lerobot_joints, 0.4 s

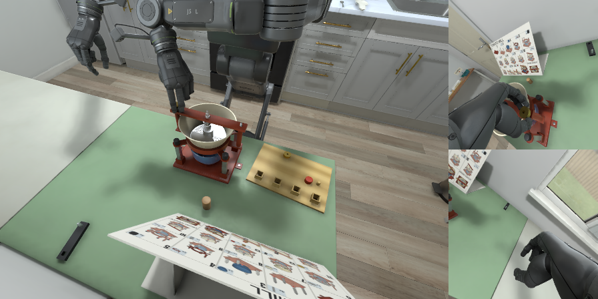R joints 97 88 -86 125 71 -67 41, 413 -374 231, 0 0 -100, 100 -1 0, 16, tips 15 25 124, 15 69 125, 7 44 74, -10 40 66, -21 39 60. L joints 100 -8 -96 80 70 -109 129, 464 -85 202, 0 0 -100, -71 -71 0, 22, tips 15 -27 124, 23 -64 125, 6 -65 124, -10 -40 65, -21 -39 59. Torso joints 271. Base. Camera 866 191 562, -62 -19 -76, -32 95 3
{"right_j1.pos": 97.4, "right_j2.pos": 88.5, "right_j3.pos": -86.4, "right_j4.pos": 125.2, "right_j5.pos": 70.9, "right_j6.pos": -67.1, "right_j7.pos": 41.2, "right_grip.pos": 17, "right_thumb_x.pos": 15.4, "right_thumb_y.pos": 25.1, "right_thumb_z.pos": 124.3, "right_index_x.pos": 15.3, "right_index_y.pos": 68.7, "right_index_z.pos": 125.5, "right_middle_x.pos": 6.5, "right_middle_y.pos": 43.5, "right_middle_z.pos": 74.0, "right_ring_x.pos": -10.0, "right_ring_y.pos": 39.9, "right_ring_z.pos": 65.9, "right_little_x.pos": -21.2, "right_little_y.pos": 38.7, "right_little_z.pos": 59.8, "left_j1.pos": 100.2, "left_j2.pos": -8.4, "left_j3.pos": -96.1, "left_j4.pos": 80.1, "left_j5.pos": 69.9, "left_j6.pos": -108.7, "left_j7.pos": 129.4, "left_grip.pos": 23, "left_thumb_x.pos": 15.3, "left_thumb_y.pos": -27.4, "left_thumb_z.pos": 123.8, "left_index_x.pos": 23.4, "left_index_y.pos": -63.9, "left_index_z.pos": 125.2, "left_middle_x.pos": 6.3, "left_middle_y.pos": -64.8, "left_middle_z.pos": 124.5, "left_ring_x.pos": -10.0, "left_ring_y.pos": -40.2, "left_ring_z.pos": 65.5, "left_little_x.pos": -21.2, "left_little_y.pos": -39.4, "left_little_z.pos": 58.9, "t1.pos": 271.0, "forward.pos": 0.0, "left.pos": 0.0, "turn_left.pos": 0.0}

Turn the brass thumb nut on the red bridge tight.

{"right_j1.pos": 97.5, "right_j2.pos": 88.4, "right_j3.pos": -86.3, "right_j4.pos": 125.2, "right_j5.pos": 71.0, "right_j6.pos": -67.1, "right_j7.pos": 41.2, "right_grip.pos": 17, "right_thumb_x.pos": 15.3, "right_thumb_y.pos": 25.3, "right_thumb_z.pos": 124.3, "right_index_x.pos": 15.7, "right_index_y.pos": 68.5, "right_index_z.pos": 125.3, "right_middle_x.pos": 6.5, "right_middle_y.pos": 43.7, "right_middle_z.pos": 73.5, "right_ring_x.pos": -10.0, "right_ring_y.pos": 39.9, "right_ring_z.pos": 65.8, "right_little_x.pos": -20.9, "right_little_y.pos": 38.6, "right_little_z.pos": 59.9, "left_j1.pos": 101.9, "left_j2.pos": 3.7, "left_j3.pos": -97.1, "left_j4.pos": 97.4, "left_j5.pos": 61.0, "left_j6.pos": -88.8, "left_j7.pos": 101.0, "left_grip.pos": 13, "left_thumb_x.pos": 15.7, "left_thumb_y.pos": -37.1, "left_thumb_z.pos": 122.2, "left_index_x.pos": 22.9, "left_index_y.pos": -58.9, "left_index_z.pos": 124.3, "left_middle_x.pos": 6.3, "left_middle_y.pos": -60.9, "left_middle_z.pos": 123.4, "left_ring_x.pos": -10.0, "left_ring_y.pos": -40.2, "left_ring_z.pos": 63.7, "left_little_x.pos": -20.8, "left_little_y.pos": -39.4, "left_little_z.pos": 57.5, "t1.pos": 270.7, "forward.pos": 0.1, "left.pos": 0.0, "turn_left.pos": 0.0}
